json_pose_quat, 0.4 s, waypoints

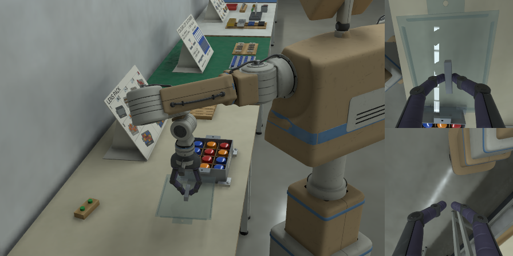R 249 -321 96, 0 1 -100, 21 98 1, 8, tips 0 -13 146, 0 12 146. L 207 409 107, 1 0 -100, 59 81 0, 7, tips 0 12 145, 0 -12 146. Base. Camera -808 948 933, 77 -43 -46, -51 -86 -4
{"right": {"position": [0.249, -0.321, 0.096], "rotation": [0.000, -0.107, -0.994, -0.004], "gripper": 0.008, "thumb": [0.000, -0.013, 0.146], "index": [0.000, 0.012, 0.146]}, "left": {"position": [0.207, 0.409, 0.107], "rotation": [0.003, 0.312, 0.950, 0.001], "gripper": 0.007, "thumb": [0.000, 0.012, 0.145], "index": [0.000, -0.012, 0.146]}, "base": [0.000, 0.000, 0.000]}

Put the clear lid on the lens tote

{"right": {"rotation": [0.000, -0.107, -0.994, -0.005], "index": [0.000, 0.012, 0.147]}, "left": {"position": [0.208, 0.409, 0.119], "rotation": [0.000, 0.312, 0.950, 0.001], "gripper": 0.000, "thumb": [0.000, -0.015, 0.130], "index": [0.000, 0.026, 0.121]}}
